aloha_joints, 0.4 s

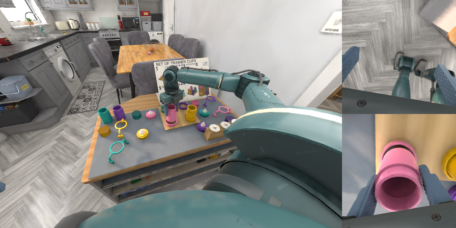R joints 78 62 -81 94 85 -89 35, 474 -354 108, 0 0 -100, -6 -100 0, 57. L joints 108 61 -102 111 -80 91 -125, 419 279 199, -1 1 -100, 11 -99 -1, 110. Torso joints 296. Base. Head -38 41. Camera 95 -52 512, 59 -47 -66, -62 -78 0
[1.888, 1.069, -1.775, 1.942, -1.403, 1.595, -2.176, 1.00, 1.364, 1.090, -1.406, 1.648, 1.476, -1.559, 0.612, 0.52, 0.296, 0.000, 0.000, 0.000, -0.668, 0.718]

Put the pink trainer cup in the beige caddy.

[1.888, 1.069, -1.775, 1.941, -1.403, 1.595, -2.175, 1.00, 1.349, 1.087, -1.411, 1.647, 1.466, -1.543, 0.616, 0.41, 0.296, 0.000, 0.000, 0.000, -0.666, 0.718]
